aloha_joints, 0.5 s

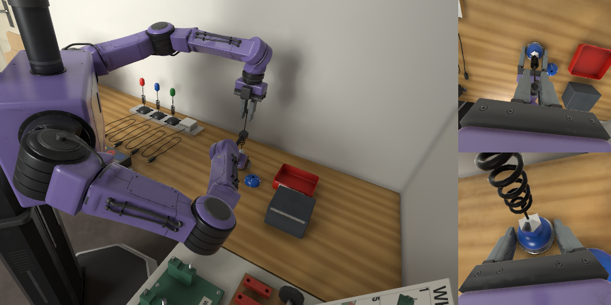R joints 66 28 91 94 26 45 29, 580 50 19, 55 53 -64, 69 -72 0, 71. L joints 107 14 80 66 -36 -112 -51, 581 50 216, 0 0 -100, 67 -74 0, 19. Torso joints 666. Base. Camera 194 -675 627, 35 74 -57, 93 -35 11
[1.876, 0.251, 1.397, 1.149, -0.620, -1.960, -0.886, 0.20, 1.149, 0.486, 1.593, 1.648, 0.455, 0.781, 0.501, 0.75, 0.666, 0.000, 0.000, 0.000]

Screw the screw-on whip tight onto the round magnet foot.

[2.056, 0.196, 1.098, 1.154, -0.443, -1.759, 0.321, 0.20, 1.150, 0.486, 1.593, 1.648, 0.457, 0.781, 0.500, 0.65, 0.666, 0.000, 0.000, 0.000]
